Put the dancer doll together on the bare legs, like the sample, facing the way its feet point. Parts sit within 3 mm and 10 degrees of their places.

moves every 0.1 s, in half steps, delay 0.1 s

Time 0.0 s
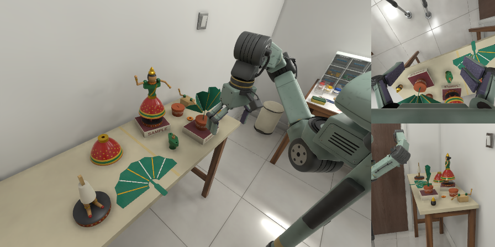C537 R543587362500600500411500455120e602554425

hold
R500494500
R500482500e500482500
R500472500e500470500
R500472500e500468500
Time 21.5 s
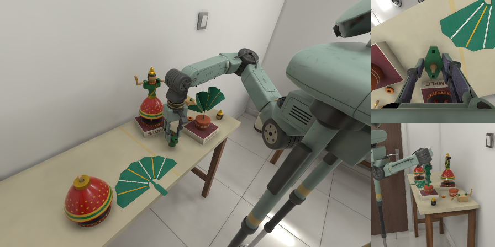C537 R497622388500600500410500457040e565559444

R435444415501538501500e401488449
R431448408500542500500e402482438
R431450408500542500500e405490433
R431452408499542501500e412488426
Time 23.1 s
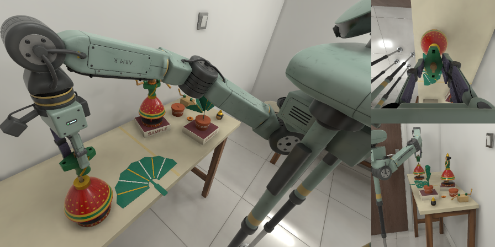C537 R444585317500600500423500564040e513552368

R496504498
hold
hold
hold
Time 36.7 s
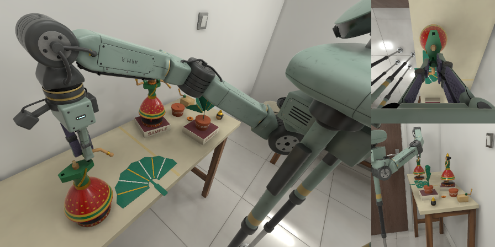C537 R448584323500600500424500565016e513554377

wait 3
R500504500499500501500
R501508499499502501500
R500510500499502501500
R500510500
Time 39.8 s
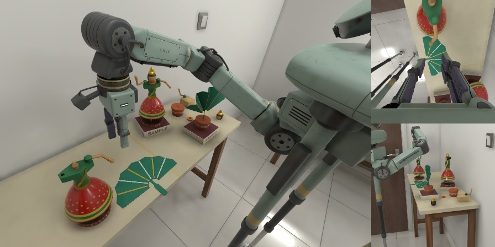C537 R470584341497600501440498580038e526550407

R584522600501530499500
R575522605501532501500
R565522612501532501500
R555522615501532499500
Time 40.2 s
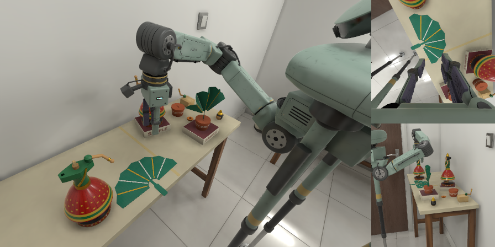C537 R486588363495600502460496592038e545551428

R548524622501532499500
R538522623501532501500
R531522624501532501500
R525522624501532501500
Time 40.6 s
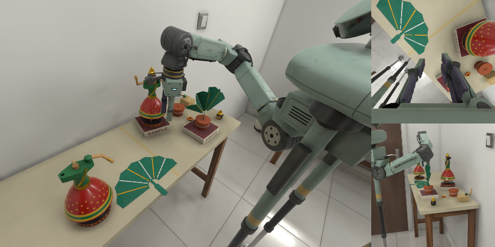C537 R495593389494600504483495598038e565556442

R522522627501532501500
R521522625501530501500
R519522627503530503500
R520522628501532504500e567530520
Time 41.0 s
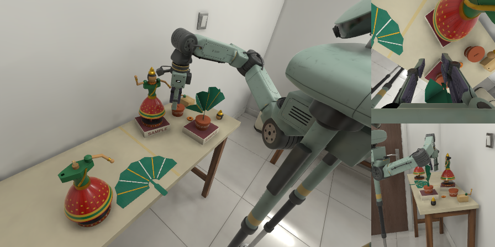C537 R499598416494600506506495600038e582561449

R520520628501532504500e566516512
R521522625501532504500e566492501
R521520625501532504500e557492499
R519520627501532504500
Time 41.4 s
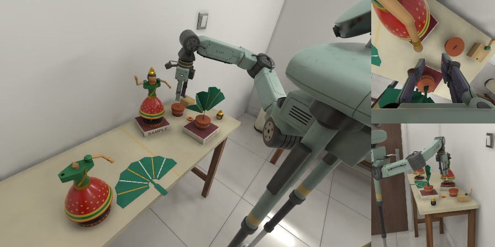C537 R504602443492599507530496595038e596563450

R519522630501530504500
R519522627501530504500
R521522625503530506500
R519526624503532506500
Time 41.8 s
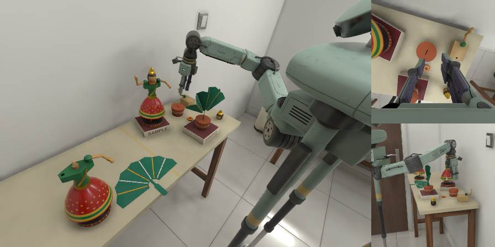C537 R509607470491599509550497586038e601566451

R517530615501528504500
R513532597501524504500
R509532565501516504500
R502530531501508501500
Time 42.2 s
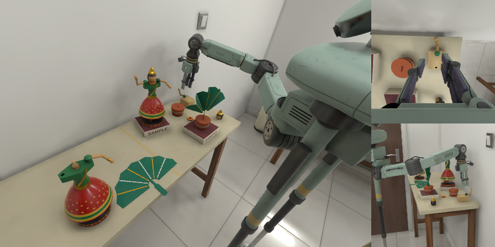C537 R512614491490599510565499576038e601571452

R498518510
hold
R499500499501500501500
hold
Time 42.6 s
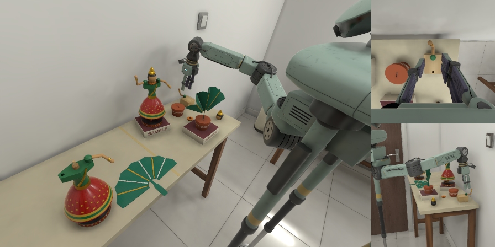C537 R512616492490599511566499575038e601572452

hold
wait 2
R500518500500500500489
R500536500
R500552500
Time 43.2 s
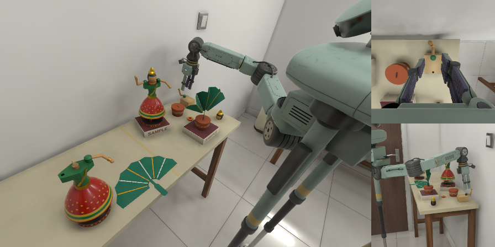C537 R512619492489599511566499575035e601574453

R499554501
R500542500
R500524500
R500512500
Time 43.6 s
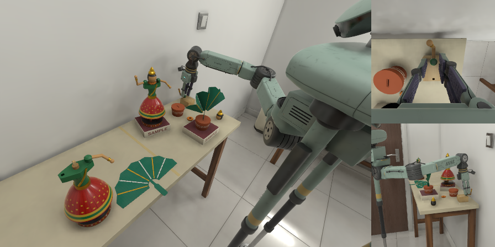C537 R512628492489599511566499575027e602578453

hold
hold
R501498499500500500482
hold
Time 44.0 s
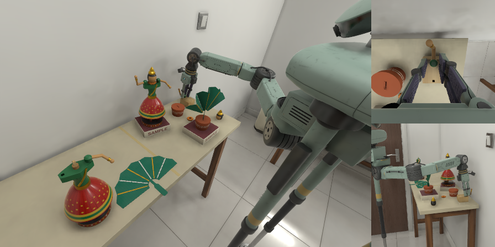C537 R512629492489599511566499575027e602578453

R500500500
hold
hold
hold
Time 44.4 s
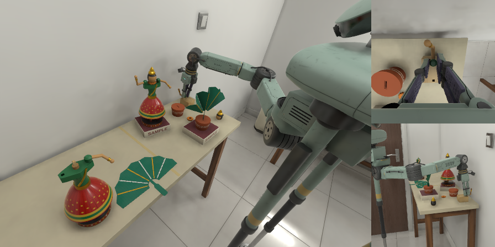C537 R512629492489599511566499575016e602578453

hold
hold
R501500501500500506500
R503500500501500510500
R503498500
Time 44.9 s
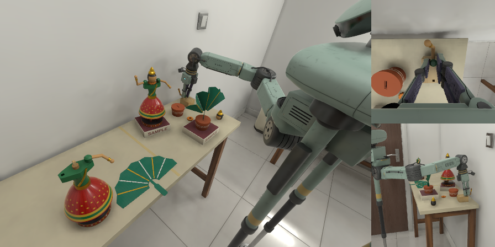C537 R512629492486598511566501575016e605579453

R500494500
R500488500
R500484500
R500482500
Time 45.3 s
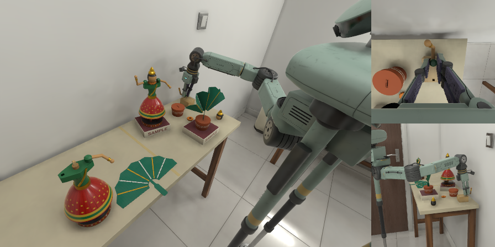C537 R512627492485598512566501575016e605578453

R500482500
R500488500
R500494500
hold
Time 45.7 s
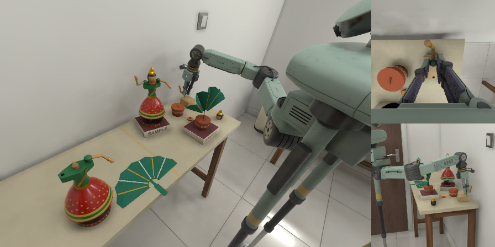C537 R512624492485598512566501575016e605577453

hold
hold
R499484490500498500500
R498468474500494500500
R495458442500488497500
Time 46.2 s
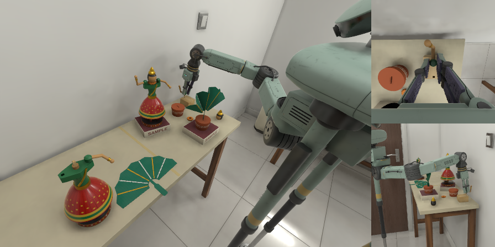C537 R512622491485598511565501576016e605575452

R491456410500480497500e504482496
R486460388500474497500
R485464378497472497500
R486468376497472497500
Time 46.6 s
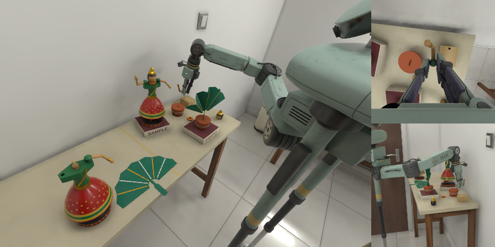C537 R510613471485598510553499585016e607571451

R485470375497472497500
R485470375497472497500
R484470371497472497500
R485472375497472497500
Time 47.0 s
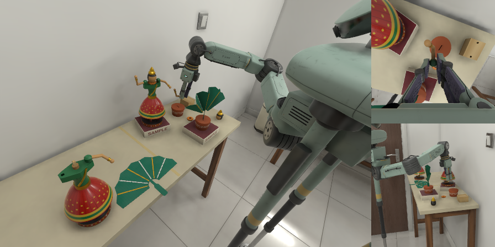C537 R507607444485599506534499594016e603565450

R484470371497470497500
R482470375496470498500
R478470376497470500500e432480492
R471470377497472500500e421480488
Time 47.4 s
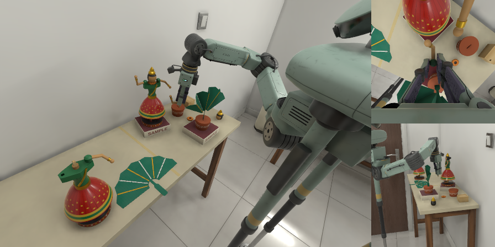C537 R503600417486599502513500599016e591560449

R464468378497472500500
R458468381497470500500
R454468382497470500500
R446470386499470501500
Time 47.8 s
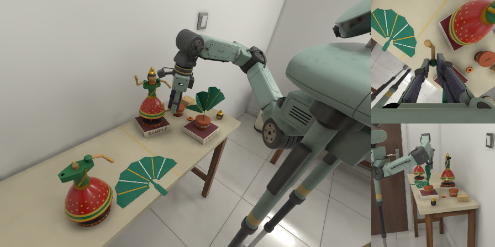C537 R495593392486599499492500600016e572554443

R439470387499470501500e392484450
R433470393499472501500e382508446
R429470397497472503500e385512437
R425470398497472503500e398498425
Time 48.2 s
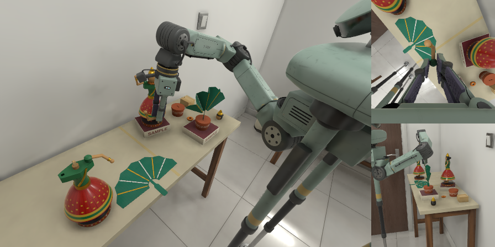C537 R482587368487599495470501595016e547553431

R425470401498472504500e413488417
R423470402500472506500
R423470402498472504500
R422470404498472504500
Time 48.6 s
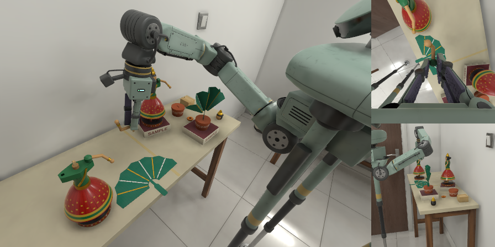C537 R466580346487599491451502587016e529550411

R420472402500472506500
R420476399498472507500
R420486402498472507500
R428510414498476507500
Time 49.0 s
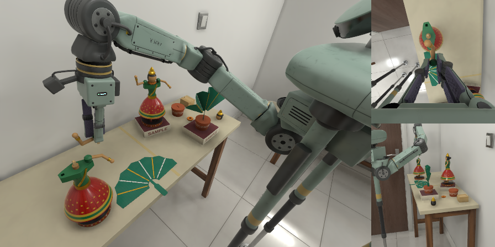C537 R449575325488598487433501575016e517550385

R439534428500480506500
R462542459498488504500
R484538485
R494524503
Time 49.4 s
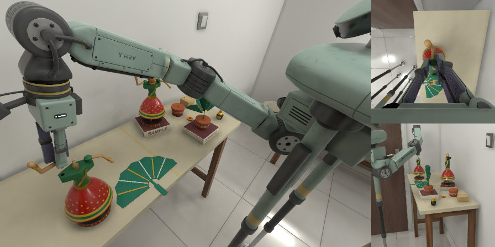C537 R439581311488598485425500566016e512554374

hold
hold
R500500500
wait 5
R499504499501502499500
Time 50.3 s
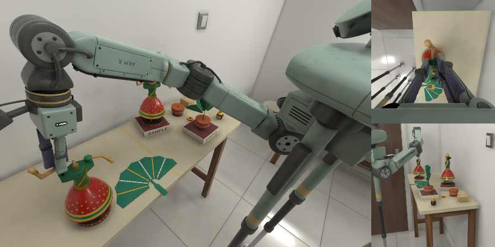C537 R439583312487598485425500566016e512555375

R497508500501504499500
R499508499
R500508500
R500512500
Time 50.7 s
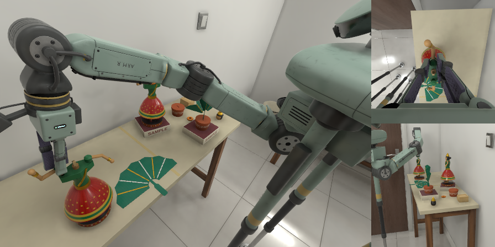C537 R438585312487598486426500567016e512555374

R500514500
R500514500499498499500
R501512501
R500508500
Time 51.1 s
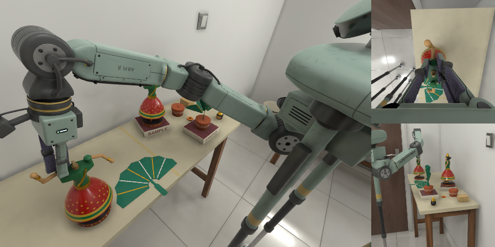C537 R438588312488598485425501567016e511557375

R500502500
hold
hold
hold
R500498500500500500510
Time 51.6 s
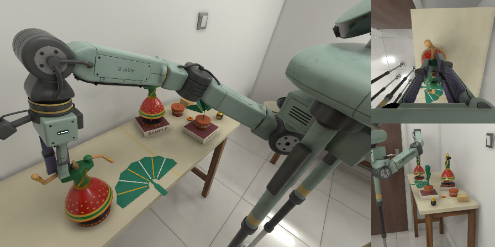C537 R438588312488598485425501567016e511557376

hold
hold
hold
hold
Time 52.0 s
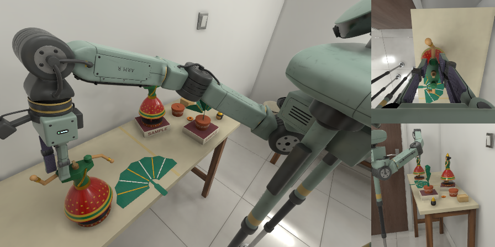C537 R438588312488598485425501567026e511557375

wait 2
R500478500
R504460507500502500532
R524462538501510499500
R545478575502518496500
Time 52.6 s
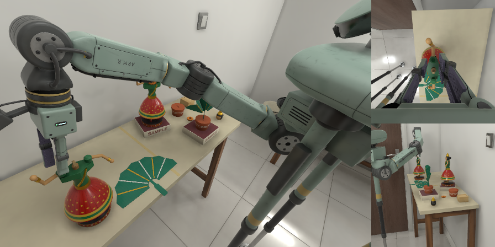C537 R441582315488598486427501569031e513554377

R558496604500522494500
R565508612499526493500
R568516612500526492500
R569518616500528492500e555512613
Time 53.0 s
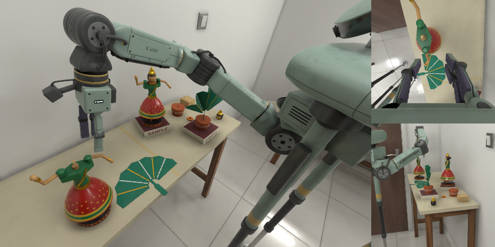C537 R454582337489599488441503581058e523552403

R568518614500528492500e563512603
R569518616500528492500e571508598
R569518613502526493500e576506588
R566518613503526492500
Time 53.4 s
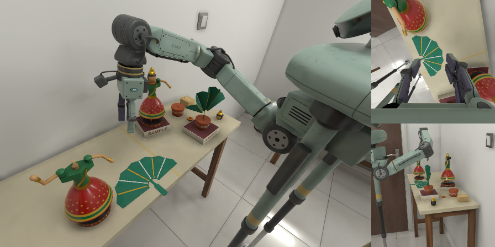C537 R468586361491599490459505591058e538554424

R568520614503526492500
R569520616502528493500
R569518613502528493500
R569518613502528493500
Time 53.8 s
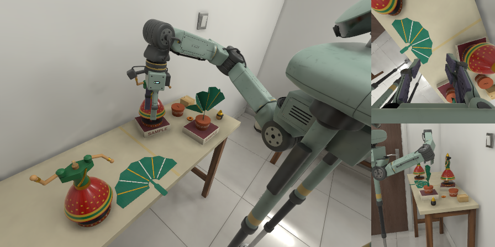C537 R483590385493600493478505597058e557557439

R569518616502528493500
R566518613503526494500e593522539
R568518614503526494500
R568518614503526494500
